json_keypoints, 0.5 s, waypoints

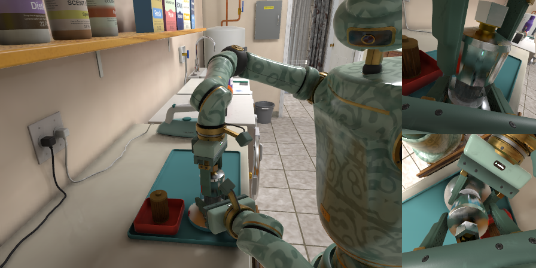R 473 37 111, 0 1 -100, 37 93 1, 73. L 476 29 54, 41 -89 -21, -91 -42 0, 60. Base. Camera 492 600 470, 1 -92 -38, -100 0 -3
{"right": {"points": [472.9, 35.2, 230.8, 455.9, -6.6, 110.3, 490.3, 80.1, 111.4]}, "left": {"points": [426.5, 135.0, 80.0, 439.4, 11.8, 54.2, 512.2, 45.5, 54.2]}, "base": [0.0, 0.0, 0.000]}

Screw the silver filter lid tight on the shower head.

{"right": {"points": [473.3, 35.1, 231.2, 500.7, -1.2, 110.8, 445.6, 74.1, 111.7]}, "left": {"points": [426.5, 134.3, 79.1, 441.8, 12.3, 53.1, 509.4, 43.5, 53.0]}, "base": [-0.1, 0.1, 0.000]}
